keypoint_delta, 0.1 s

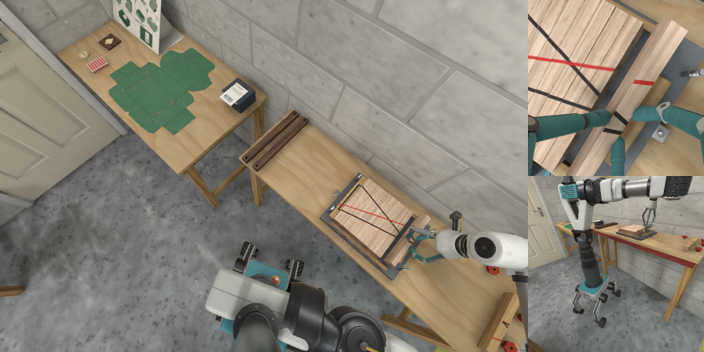R 503 874 106, -11 98 19, 73 21 -65, 25, tips 0 -12 198, 18 13 200, -18 13 200. Base. Head 20 69. Camera 1784, -1 93 37, 100 1 0

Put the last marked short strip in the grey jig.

R499503500511504490490498510t500529488i489475493m511475493 B500500500
